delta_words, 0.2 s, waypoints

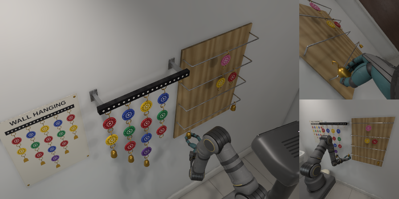R 216 1225 1002, -55 0 84, 84 0 55, 24, tips 13 19 105, 18 56 106, 3 57 106. Base. Camera 2167, 0 69 72, 100 -1 0

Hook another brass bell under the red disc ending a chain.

R left 60 up 9 near 38 tipaway 0 close 15t500506499i500497499m500497499 B500500500
